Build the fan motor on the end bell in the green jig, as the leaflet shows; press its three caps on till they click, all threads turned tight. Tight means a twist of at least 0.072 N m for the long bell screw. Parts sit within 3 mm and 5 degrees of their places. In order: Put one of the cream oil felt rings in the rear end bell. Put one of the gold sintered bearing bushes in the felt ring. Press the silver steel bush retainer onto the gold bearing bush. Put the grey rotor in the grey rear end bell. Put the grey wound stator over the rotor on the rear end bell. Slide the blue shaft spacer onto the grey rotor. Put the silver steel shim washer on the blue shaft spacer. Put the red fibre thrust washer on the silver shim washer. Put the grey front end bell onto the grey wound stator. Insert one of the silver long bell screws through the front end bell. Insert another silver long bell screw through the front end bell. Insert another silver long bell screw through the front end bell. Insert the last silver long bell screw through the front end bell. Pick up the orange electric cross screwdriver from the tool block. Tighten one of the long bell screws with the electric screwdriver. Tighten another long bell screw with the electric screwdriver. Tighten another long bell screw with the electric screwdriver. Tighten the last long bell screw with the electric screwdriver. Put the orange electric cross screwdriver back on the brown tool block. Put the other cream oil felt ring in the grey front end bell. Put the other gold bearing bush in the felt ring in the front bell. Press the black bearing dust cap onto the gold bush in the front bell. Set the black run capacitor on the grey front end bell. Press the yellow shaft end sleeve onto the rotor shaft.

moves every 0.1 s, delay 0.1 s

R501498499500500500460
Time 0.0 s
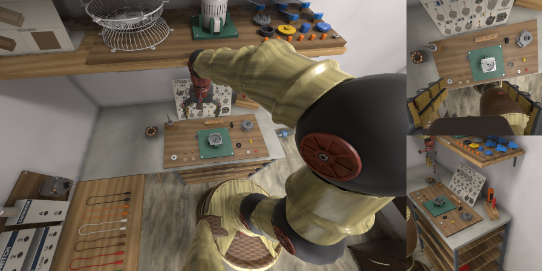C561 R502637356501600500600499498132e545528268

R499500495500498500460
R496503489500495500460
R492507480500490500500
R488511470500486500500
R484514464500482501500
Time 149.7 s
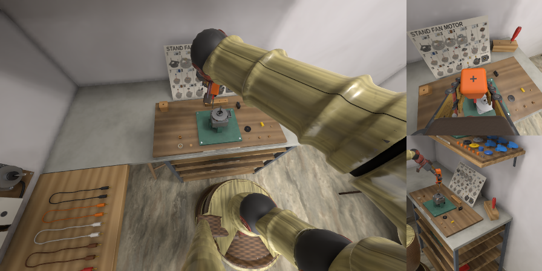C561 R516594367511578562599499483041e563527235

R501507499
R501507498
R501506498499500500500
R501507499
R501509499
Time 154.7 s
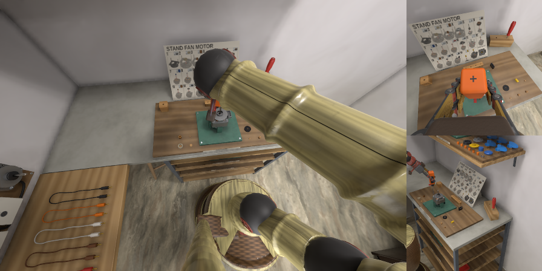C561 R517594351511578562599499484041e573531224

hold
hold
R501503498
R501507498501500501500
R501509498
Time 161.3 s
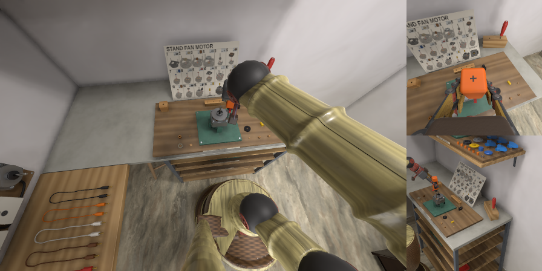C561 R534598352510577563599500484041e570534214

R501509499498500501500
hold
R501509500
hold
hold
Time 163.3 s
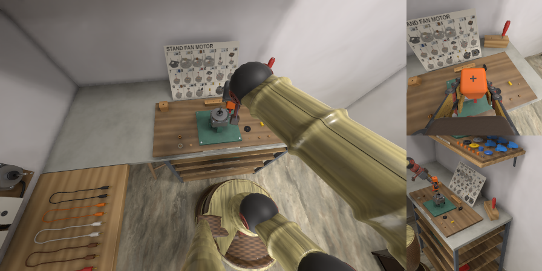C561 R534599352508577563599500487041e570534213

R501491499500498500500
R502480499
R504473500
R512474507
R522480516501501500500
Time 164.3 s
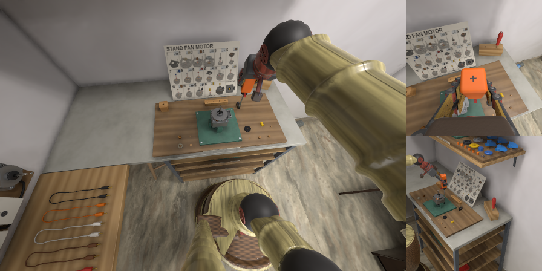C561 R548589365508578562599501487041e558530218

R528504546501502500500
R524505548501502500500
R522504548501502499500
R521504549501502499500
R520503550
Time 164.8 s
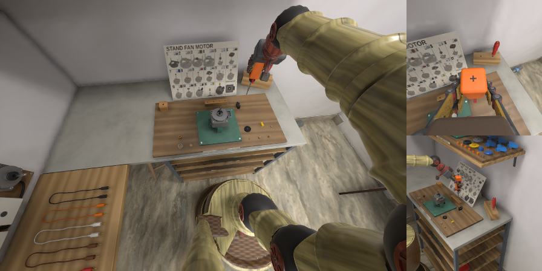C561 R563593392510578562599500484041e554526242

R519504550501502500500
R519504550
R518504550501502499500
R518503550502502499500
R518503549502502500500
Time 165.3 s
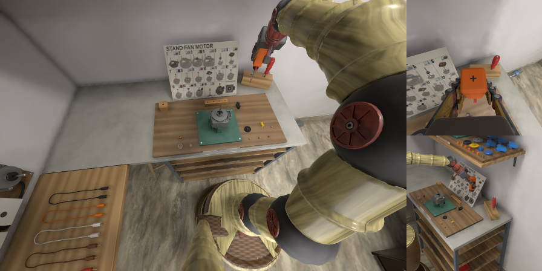C561 R572597419512578561598500481041e555527269

R518503549
R518504548501501500500
R517506546501502499500
R515511543
R513515539502502500500
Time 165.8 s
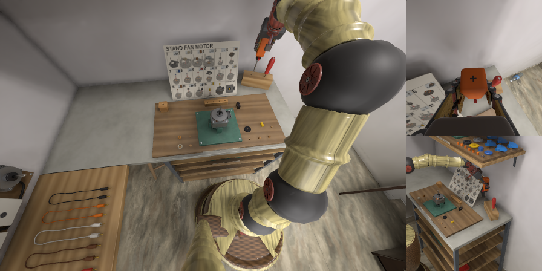C562 R582601444514578561598500478041e559535294

R508516526
R503515511
R500507501
hold
R499497498
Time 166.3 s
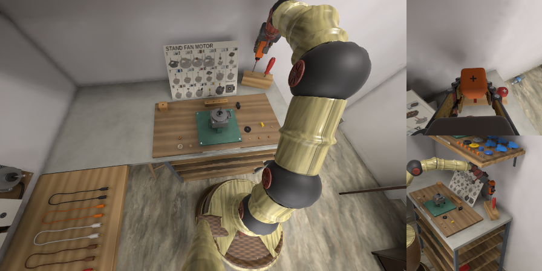C562 R585609453515577562597500477041e561541305

hold
hold
hold
hold
hold
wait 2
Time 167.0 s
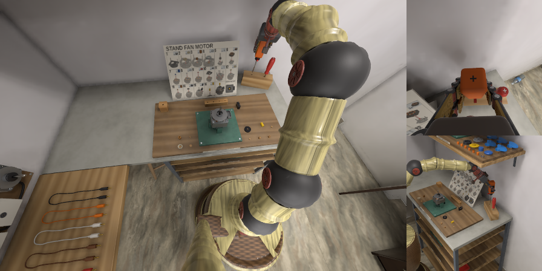C562 R585609453515577562597500477041e561541306

R499497498
hold
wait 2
R500502498
R500506497
R500509497
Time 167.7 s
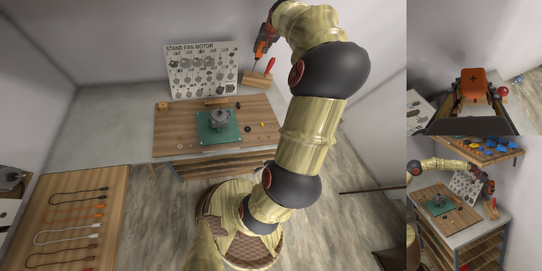C562 R584609453515577562597500477041e561541306

R500509497
R500515498
R500522499
R500528499
R501528499
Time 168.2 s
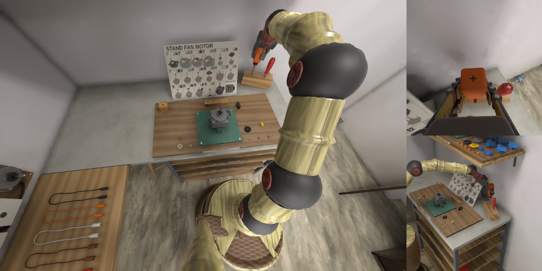C562 R584618453515577562597500477041e561542307

R500520498
R500511498
R500503498
hold
hold
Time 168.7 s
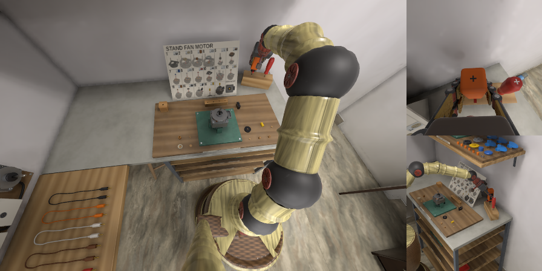C562 R584628453515577562597500477041e562544308

R501499499500500500519
hold
hold
hold
hold
hold
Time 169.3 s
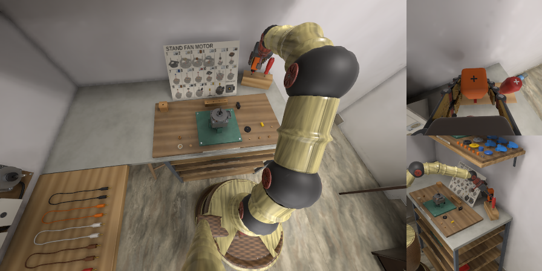C562 R584628453515577562597500477057e562544309

hold
hold
R498491493
R497482485
R494468475
R491461466499500500500
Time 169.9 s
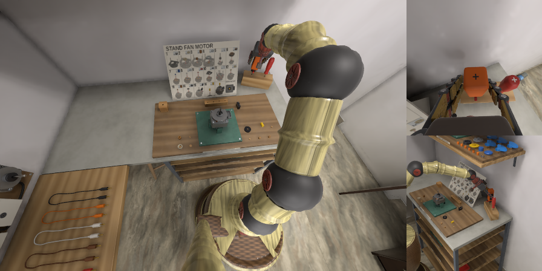C562 R584625450515577562597500477060e561542305

R484461460497499500500
R476470457494498500479
R469481456492497500500
R464490456491497500500
R461496456491496500500
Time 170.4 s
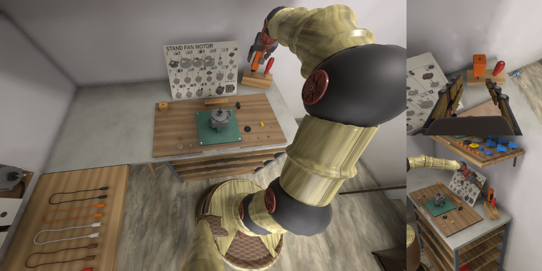C561 R574609431514580558598498479060e557532287

R459499456491496500500
R459500456492497500500
R459501457492497500500
R459501457492497501500
R460501457492497501500
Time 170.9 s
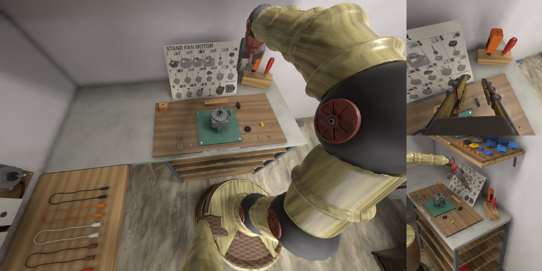C561 R556608411512587549599495484039e552528271

R460501456492497501500
R460502456492496501500
R459502457492496501500
R459503457492497501500
R459505457492497501500
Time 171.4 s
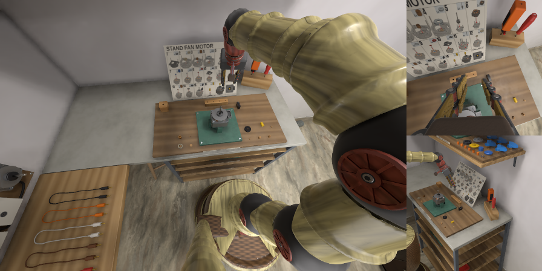C561 R535609389510592538599493491039e552526260

R460508457492496501500
R460512457492496502500
R460514458492497502500
R461517458492497502500
R462520459492496501500
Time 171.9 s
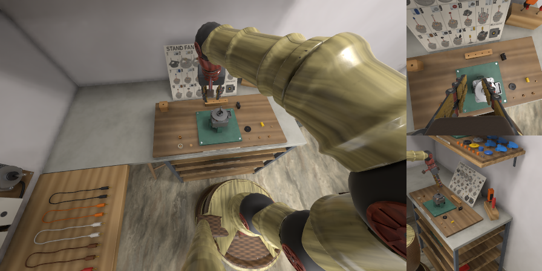C561 R512614365507596526600493498039e552526253

R463523460492496502500
R463524461493496502500
R464525461493496502500
R464526461492496502500
R465529462492496502500
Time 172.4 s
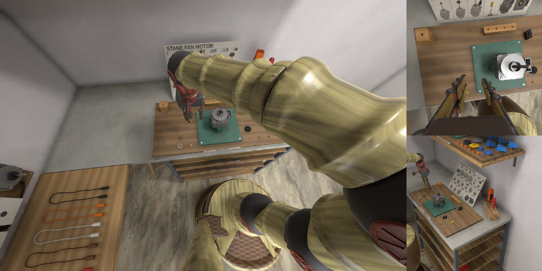C561 R494625346505598517600494504039e551526254

R466533464492496503500
R471538468492496503500
R477541474492497503500
R487537484494498502500
R495528493
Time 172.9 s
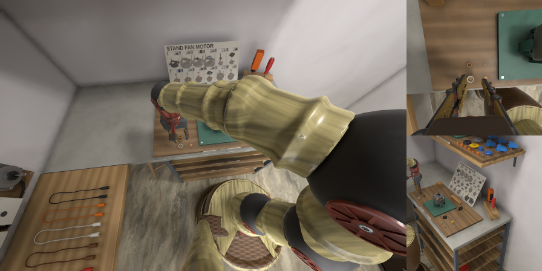C561 R477644328502600503599498512039e544528260

R500514498
R501504498
hold
Re495497505
hold
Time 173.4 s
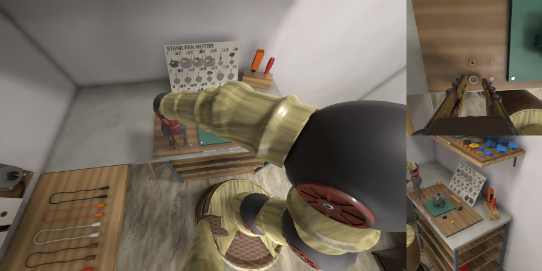C561 R475652326501600500599499513039e541529263

hold
hold
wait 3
R501499500
hold
hold
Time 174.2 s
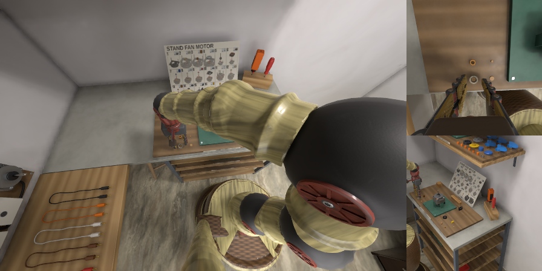C561 R475652326501600500599499513039e541529263

hold
R501504498
R500509498
R500511499
R500509499
hold
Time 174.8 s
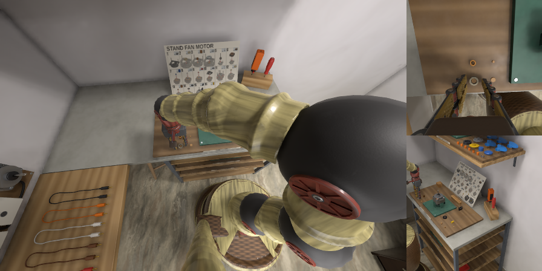C561 R475656326501600500599499513039e539530264

R501500499
hold
R501498499500499500478
hold
hold
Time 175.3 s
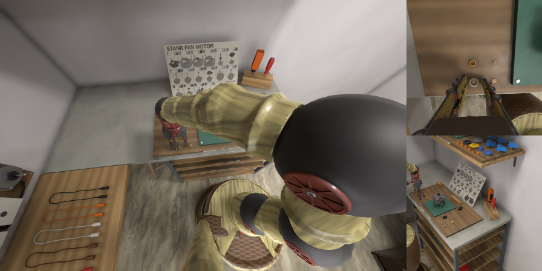C561 R475657326501600500599499514039e539530265

hold
hold
hold
hold
hold
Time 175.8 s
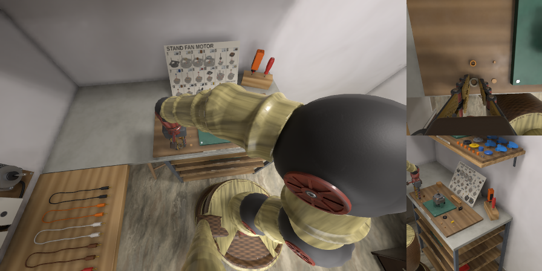C561 R475657326501600500599499514024e539530265

R501499499500500500491
hold
hold
hold
hold
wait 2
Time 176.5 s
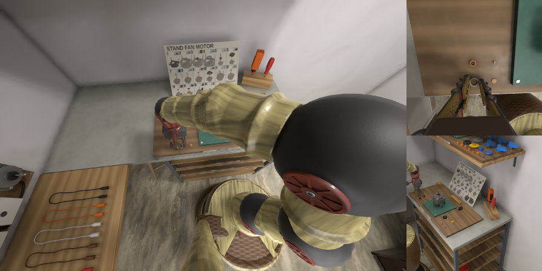C561 R475657326501600500599499514024e539530265

R501490499
R502479500
R508465505
R517457509
R526456515
R533460519
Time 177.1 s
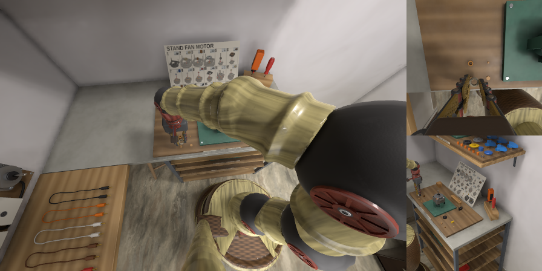C561 R478645328500600500599500514024e544528261

R537465522
R540467524
R541470524500500499500
R541470524
R538472522
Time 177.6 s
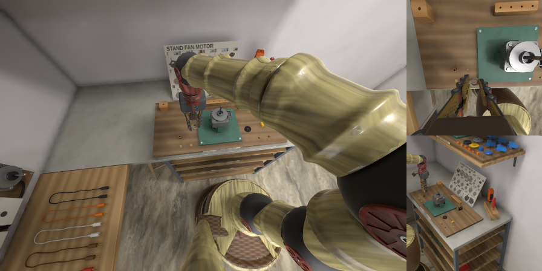C561 R494629338500600499599500514024e551526255

R535475520
R529479517
R525482514
R523484513
R523485513
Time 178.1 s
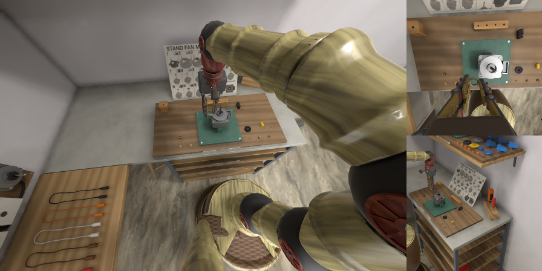C561 R511616349500600499599500514024e552525255

R524486513
R523487513
R518495509
R512502506
R506504502
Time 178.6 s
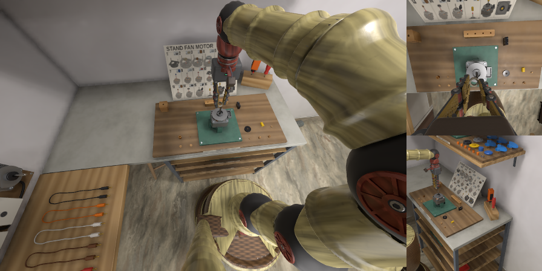C561 R523610357500600499599500514024e552525257

hold
hold
hold
hold
R501506499
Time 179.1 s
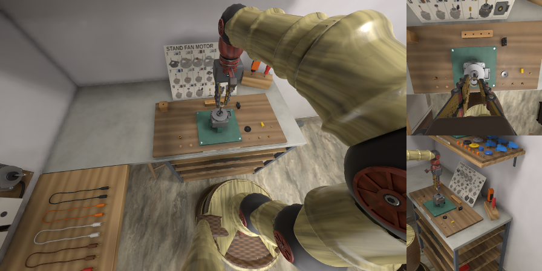C561 R525611358501600499599499514024e552525257

R502514499
R502522499
R502525499
R501522499
R501515499
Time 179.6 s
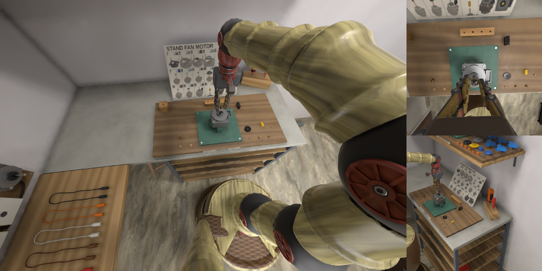C561 R525618358501600499599500514024e552525259

R501508499500501500500
R501504499501503500500
R501502499501507500500
R501501499500511500500
R501501499500514500500
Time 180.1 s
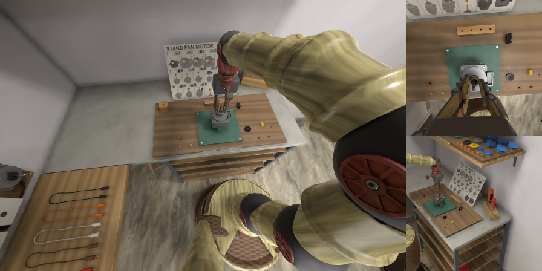C561 R525625358501600500599499511024e551526260

R501501499500515500500
R501499499500512500500
R501498499500508500500
R501498499500504500500
hold
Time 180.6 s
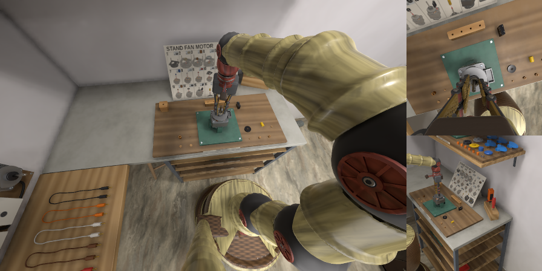C561 R525626358501600499599499488024e551526260

hold
R501499499500500501510
R501499499500500501507
R501499499500500500500
R501498499
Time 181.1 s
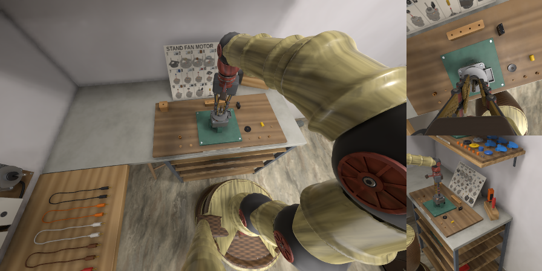C561 R525626358500600499599500486024e551526260

hold
hold
hold
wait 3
R501490499
R501478499
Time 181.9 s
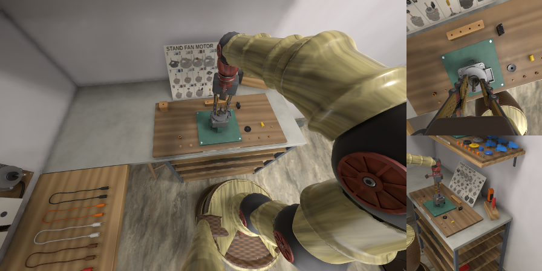C561 R525626358501600499599499486031e551526260

R499462498
R495451497500500500497
R487448494
R478454491
R467477487
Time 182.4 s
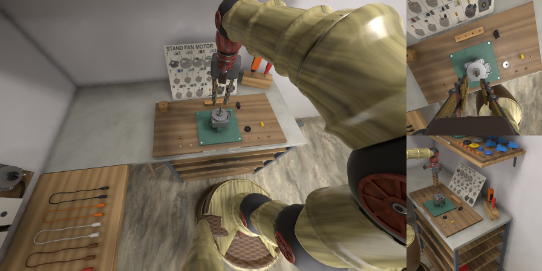C561 R522607357501600500599499486031e552525256

R459502484
R456521484
R458530484500499501500
R461535484
R463537484
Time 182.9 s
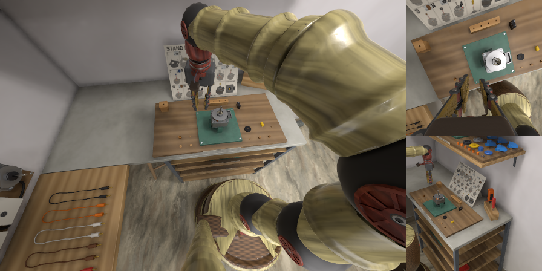C561 R500610349502600500599498487028e550525257

R463538485
R464539486
R465541486
R468544487
R473547489
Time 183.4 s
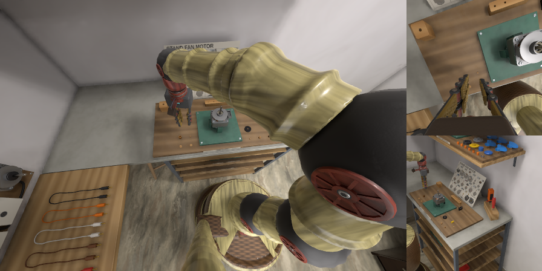C561 R481631342502600500599498487028e544527263

R480547491
R489539494
R496527496
R500513498
hold
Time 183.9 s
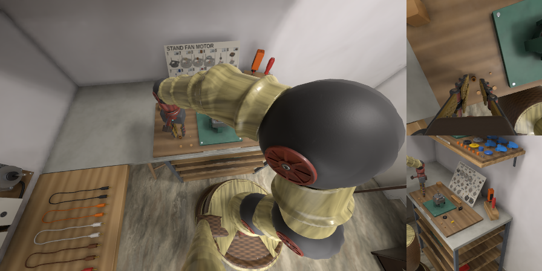C561 R474651338501600500599499487028e536530270

hold
hold
hold
R501505499500499500500
R500511499
R500513499
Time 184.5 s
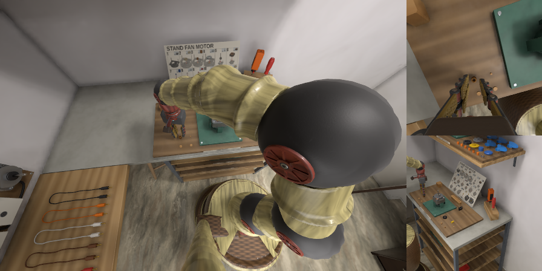C561 R473652339500600500599499487028e536531271

R500510499
hold
R501500498
hold
R501499499500500500482
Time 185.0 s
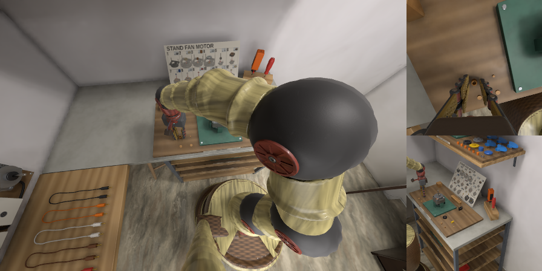C561 R473657338501600500599499488028e534532272

hold
hold
hold
hold
hold
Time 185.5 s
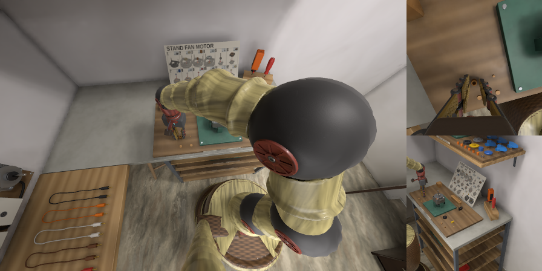C561 R473657338501600499599499488025e534532272

R501498499
hold
hold
hold
R501490499
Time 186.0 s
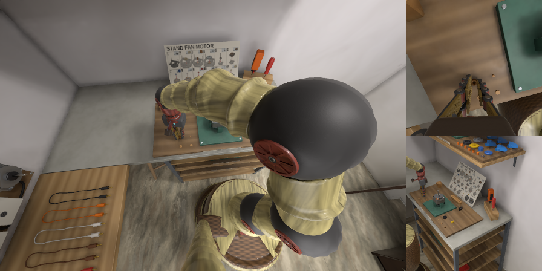C561 R473657338501600499599499488013e534532272

R502479500
R509465502
R517457505
R527455509
R534458512
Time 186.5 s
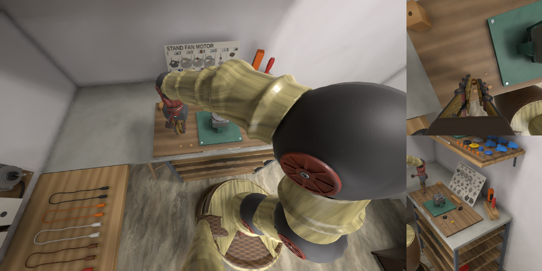C561 R478642340500600500599500488013e539529268

R538462513
R540465514
R542467515
R543468515
R540470514
